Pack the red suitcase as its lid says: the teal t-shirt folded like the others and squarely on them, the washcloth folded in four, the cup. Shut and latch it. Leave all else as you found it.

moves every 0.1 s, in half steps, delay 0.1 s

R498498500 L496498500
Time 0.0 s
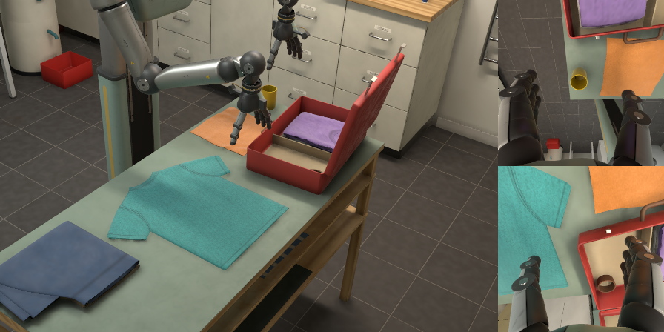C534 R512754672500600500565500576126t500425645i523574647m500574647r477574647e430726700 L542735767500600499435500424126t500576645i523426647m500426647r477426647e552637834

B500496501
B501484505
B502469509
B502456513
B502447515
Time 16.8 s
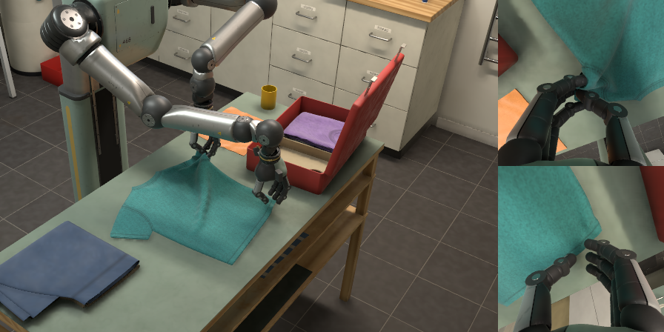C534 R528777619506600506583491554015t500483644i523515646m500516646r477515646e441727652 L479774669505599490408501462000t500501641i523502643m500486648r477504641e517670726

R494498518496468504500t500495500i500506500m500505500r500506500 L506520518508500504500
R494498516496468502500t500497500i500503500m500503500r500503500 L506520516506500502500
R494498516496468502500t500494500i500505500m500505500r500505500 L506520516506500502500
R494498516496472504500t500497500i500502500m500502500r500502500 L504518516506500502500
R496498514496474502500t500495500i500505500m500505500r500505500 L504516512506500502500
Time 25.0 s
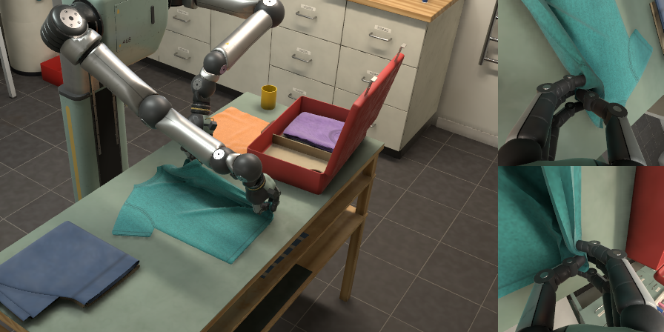C534 R526780613530585543548447570000t500498641i523501644m500514649r477497642e441725648 L470769649493583445413468463000t500501641i523502643m500485649r477504641e524683739

R492500492508500496500 L480506474488498504500m500520492
R494500494506500496500 L480506476490498504500
R494498496504500496500 L480506478492498502500
R494498494504500496500 L482506480492498502500
R494500494504500496500 L482508480492498504500
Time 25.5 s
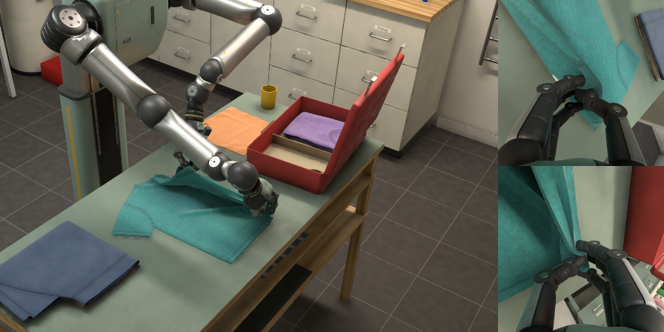C534 R525780610533581548546441567000t500498641i523500644m500514649r477496641e441723645 L465771642491578437415462464000t500501641i523502643m500485649r477504641e522689737

R494500496504500496500 L484510480492498504500
R494502496504500498500 L484510482494498502500
R494502496504500498500 L484512484494498502500
R494500498 L486512484494498502500
R494500498502500498500 L486514486496498502500
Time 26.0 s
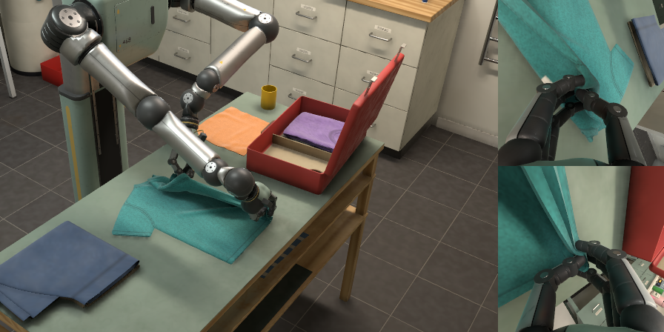C534 R524781609535578552544438564000t500498641i523500644m500514649r477496641e441723643 L462775636491574433417457465000t500501641i523501643m500485649r477504641e519695734

R494500498502500498500 L486514486496498502500
R496500498 L488512488496498502500
R496502500500500498500 L490510490
R496500500 L492510492498500500500
R496500500 L492508494498500502500
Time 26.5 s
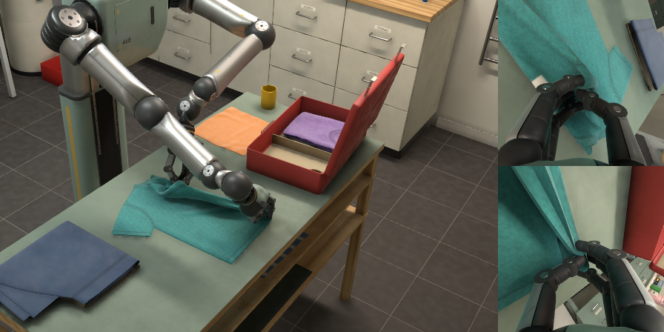C534 R523782608536577553544436564000t500498641i523500643m500514649r477496641e440723642 L459778632491572431418455465000t500501641i523501643m500485649r477504641e517699732

R496498500502500500500 L494504498
hold
hold
R498498504
hold
R500498506 L500498504 B500499500
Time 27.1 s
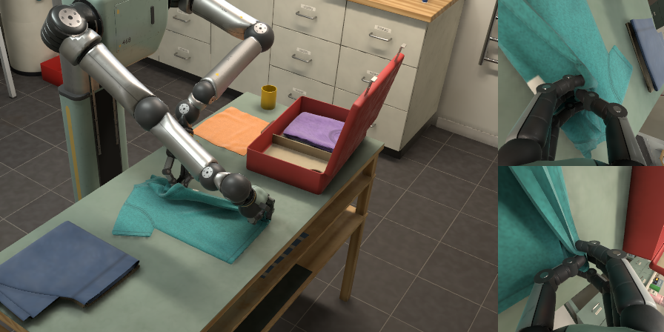C534 R523782607536577553544436563000t500498641i523500643m500514649r477496641e440722641 L458779631490571430418454465000t500501641i523501643m500485649r477504641e517700732

R502498508 L502498506 B500497500
R504498510 L504498508 B500495500
R504498512 L504498512 B500494500
R506496514 L506500514 B500492500
R510496518 L510500518 B500490500
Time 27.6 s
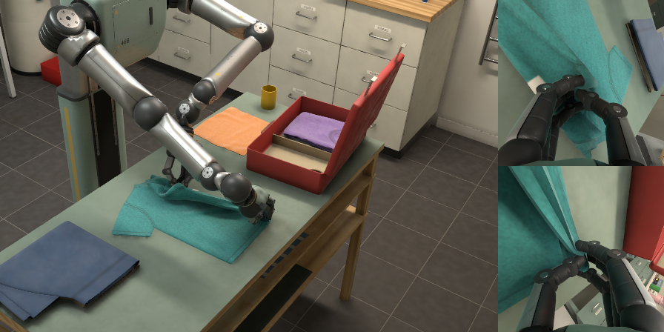C534 R523782608536577553544436563000t500498641i523500643m500514649r477496641e439722640 L458779631490571430418454465000t500501641i523501643m500485649r477504641e517699732

R512496520 L512498520 B500489501
R512498522 L512498520 B500487501
R512498526 L512498524 B500486500
R514498526 L514498524 B500485500
R514498526 L516498526 B500485500
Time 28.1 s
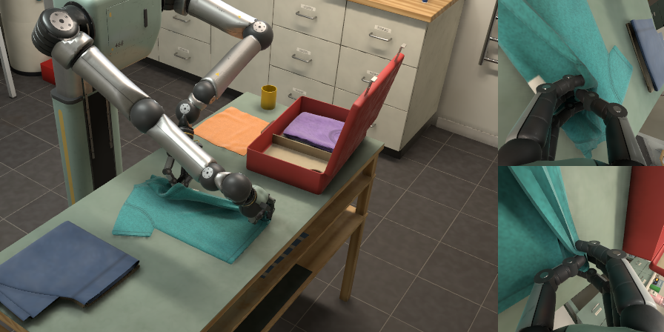C534 R523782608536577553544436563000t500498641i523500643m500514649r477496641e436722637 L458779631490571430418454465000t500501641i523501643m500485649r477504641e515698732

R516496526 L516500526 B500485501
R516496528 L516498526 B500484501
R516496528 L516498526 B499484500
R514498526 L516500528 B499484500
R514498526 L514500526 B500484500
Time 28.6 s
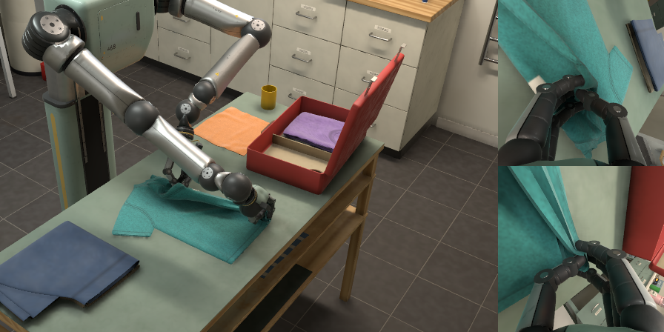C534 R523782608536577553544436563000t500498641i523500643m500514649r477496641e434722634 L458779632490571430418454465000t500501641i523501643m500485649r477504641e514697733

R516498528 L516498526 B500485501
R514498524500502498500 L516498522 B500486501
R512496522 L512498522 B500487500
R510496520 L510498522 B500488500
R508498518 L508498516 B500490500
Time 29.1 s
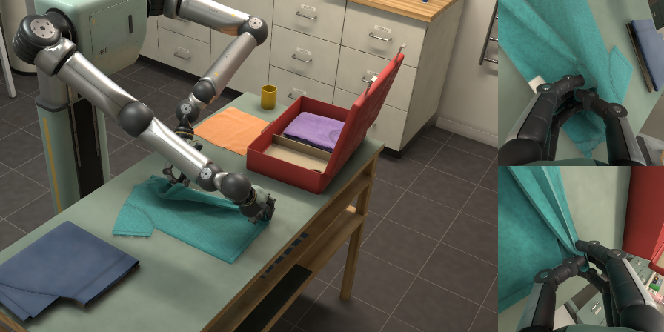C534 R523782608536576553544435563000t500498641i523500643m500514649r477496641e430721630 L458779632490571430418454465000t500501641i523501643m500485649r477504641e511696735

R506498516 L508500514 B500491500
R506498512 L506500512 B500493501
R504498510 L504498510 B500495501
L502498506 B500496500
L500498504
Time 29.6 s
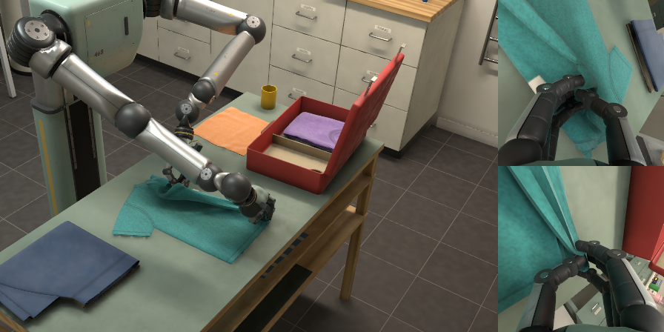C534 R523782608536576553543435563000t500498641i523500643m500514649r477496641e429721628 L458779632490571430419454464000t500501641i523501643m500485649r477504641e510695736

hold
hold
hold
R498496504 L500492504504500498500
R498494504498500500500 L502486508510498496500
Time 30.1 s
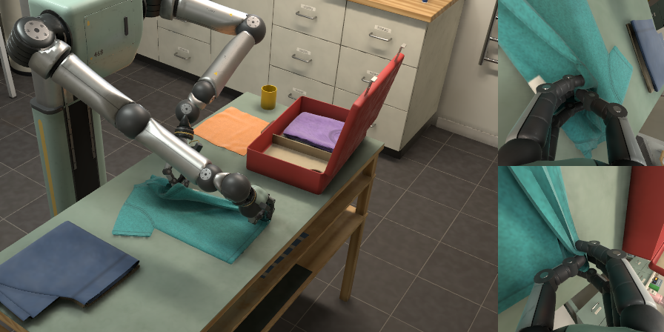C534 R523782608536576553543436563000t500498641i523500643m500514649r477496641e429721628 L459779632491572431418455464000t500501641i523501643m500485649r477504641e510694735

R500494506 L504480508512496496500
R500494508498500502500 L508478512514496494500
R500492508498500502500 L510474514516498492500
R502492510496500502500 L510474514518496492500
R502494510 L510474516520496494500
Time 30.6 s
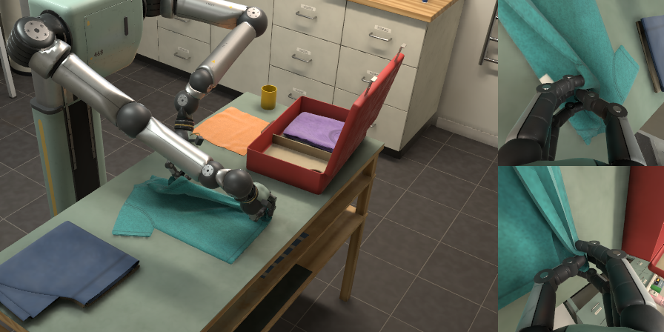C534 R524781609535578551545438564000t500498641i523500643m500514649r477496641e429721630 L461773635497581441418465456000t500501641i523501643m500485649r477504641e510685730

R502494510496500502500 L510474518522496494500
R502494510496500502500 L512478520522496492500
R502494512496500502500 L512480520520496492500
R502496512496500502500 L512484520520496492500
R504496512496500502500 L514488520520496492500
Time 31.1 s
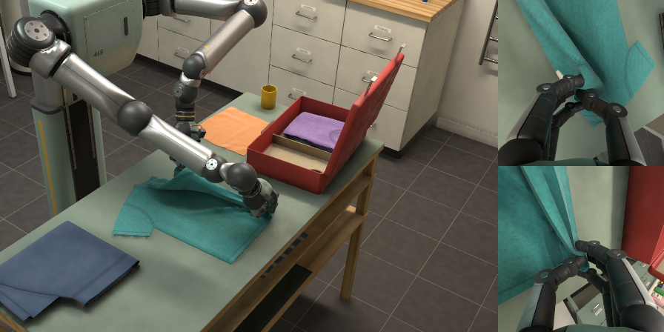C534 R526780612533581549546441567000t500498641i523500643m500514649r477496641e430721632 L465768641504590457418478447000t500501641i523501643m500485649r477504641e509673721

R504498512496500502500 L514490520520496494500
R504496512496500502500 L514492522520496494500
R502498512496500502500 L514494522518496494500
R502498512496500502500 L512496522518496494500
R502498512496500502500e504490484 L512496520516496494500
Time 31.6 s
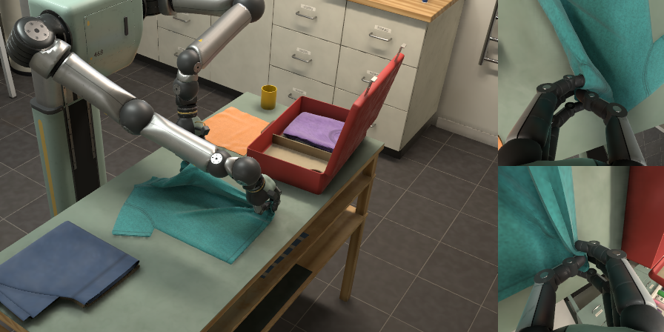C534 R527781615532583545547445569000t500498641i523500643m500514649r477496641e430720633 L470767647510596474419492441000t500501641i523502643m500485649r477504641e506667715

R504496510496500504500 L510496520514498496500
R502498508496500502500 L510496520514498496500
R502498510496500502500 L512496518512498496500
R500498510496500502500 L510496516510498498500
R500496508 L508498516510498498500
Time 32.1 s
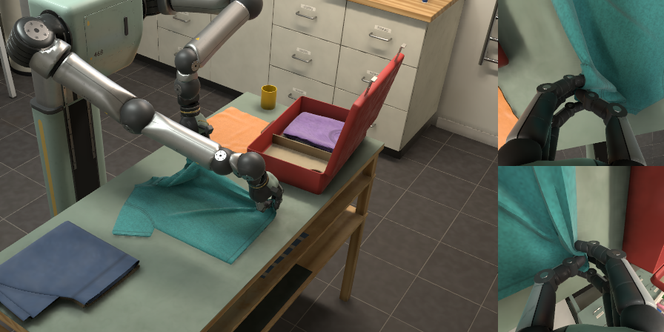C534 R529781617529586543549448571000t500498641i523499643m500514649r477496641e431719632 L473766652513598484420501440000t500501641i523502643m500485649r477504641e505665713

R500498508498500502500 L504498514508498498500
L504498510506498498500
R498496502 L502498506
hold
hold
hold
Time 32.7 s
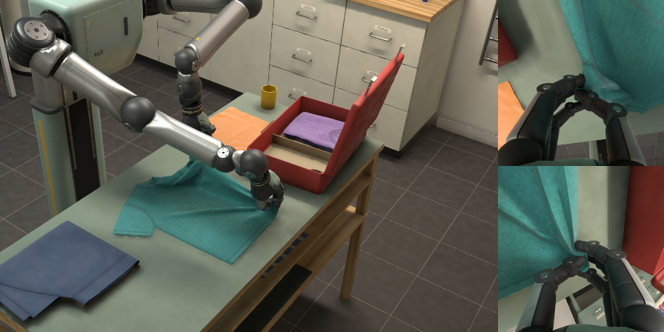C534 R530781618528587541549450571000t500498641i523499643m500514649r477496641e432718632 L474766654514598490421505439000t500501641i523502643m500485649r477504641e504663712

hold
hold
R494498502
hold
hold
R496496502
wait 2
R496496504496500502500 L500500508500502502500
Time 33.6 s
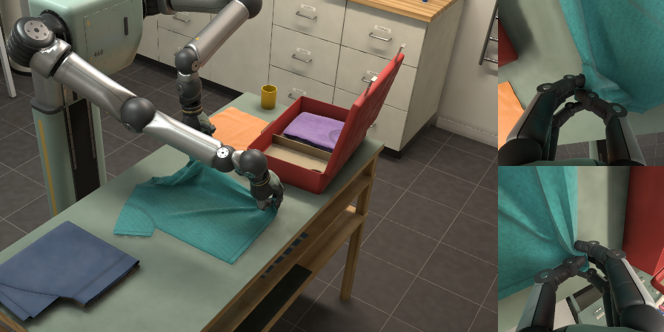C534 R529781618528587541549450571000t500498641i523499643m500514649r477496641e431719632 L474766654514598490421505439000t500501641i523502643m500485649r477504641e504663712

R494496506494500502500e500496492 L502502516500502504500
R494496508494500504500e500496492 L504506524498500504500
R492498508492500506500e502496496 L506506526496500504500
R492498510490500506500e502496496 L508508530498500506500
R492498510490500506500e502494498 L508508532498500508500
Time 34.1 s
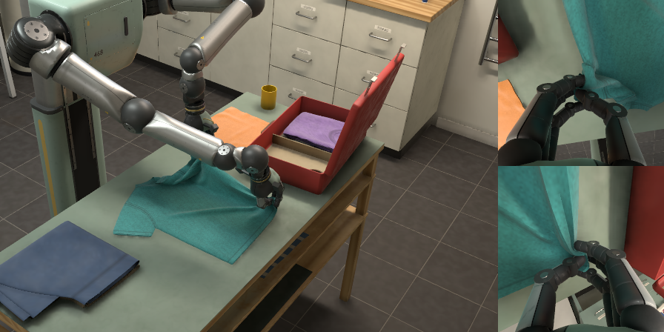C534 R529781619525590536551456574000t500498641i523499643m500514649r477496641e431720633 L476768659511599488421502439000t500501641i523502643m500485649r477504641e508665721

R492498510490500508500e504492498 L508510532498500508500
R494498512488500508500e506490498 L508512532498502508500
R494498510488500508500e506488498 L508514530498502508500
R494498510488500508500e508486496 L508514530498500506500
R494498510486500508500e510482496 L508514528500500506500
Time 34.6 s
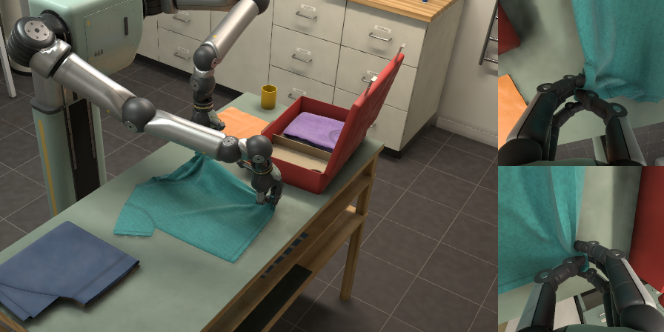C534 R528781622518595526554469578000t500498641i523499643m500514649r477496641e432719634 L479771668503599486420494440000t500501641i523502643m500485649r477504641e511669734

R494500510486500510500e512476496 L508514526500500506500
R494500510488500510500 L508516526500498506500
R494500508488500508500 L506518526500498506500
R494500508488500508500 L506516520500500506500
R494500508488500508500 L504516520502498506500
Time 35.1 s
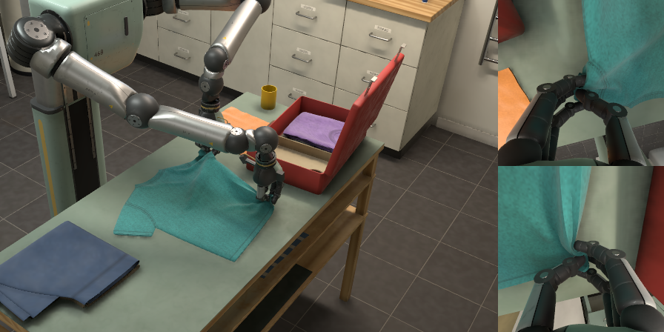C534 R527782624510598515556482581000t500498641i523499643m500514649r477496641e433716634 L481776674498599486421490439000t500501641i523502643m500485649r477504641e512671742

R494500504492500504500 L504516518502498504500
R494500502496500502500 L504516514502498504500
L504514512502498504500e500506508
L502512510e500502504
L500506506500500502500
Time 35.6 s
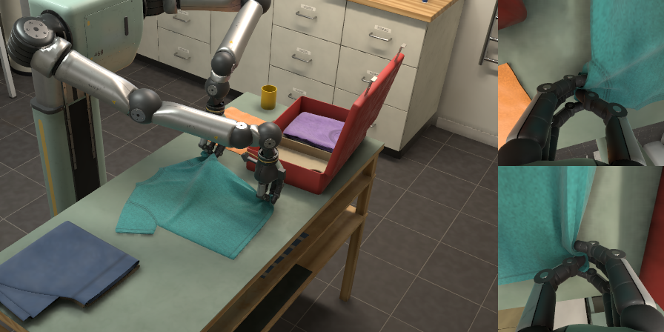C534 R527782625506599509557490582000t500498641i523499643m500514649r477496641e435713635 L483780679494599488423487438000t500501641i523502643m500485649r477504641e513674747

hold
hold
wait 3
R494496498 L496498500
hold
hold
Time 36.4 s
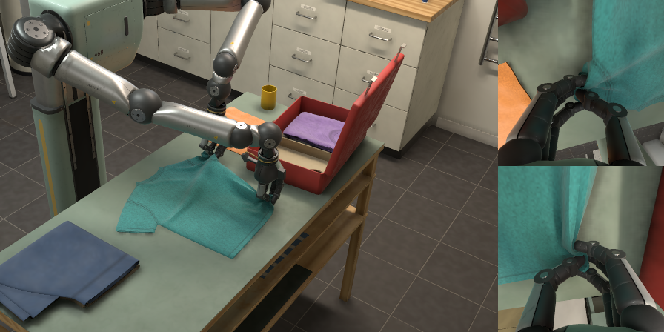C534 R527782625506599509557490582000t500498641i523499643m500514649r477496641e435713635 L483781680493599488423487438000t500501641i523502643m500485649r477504641e513674748

hold
Rt500511494i500498499m500482493r500501501 Lt500490495i500501500m500519493r500499501
Rt500503498i500503501m500487495r500506503 Lt500498499i500496502m500513495r500494503
Rt500494502i500509503m500493497r500512504 Lt500507503i500490503m500507497r500489504
Rt500491503i500510503m500495498r500512504 Lt500510504i500489503m500505498r500488504
Rt500491504i500509503r500509503 Lt500511504i500490503m500506498
Rt500492503i500505501m500496498r500505502 Lt500509503m500505498
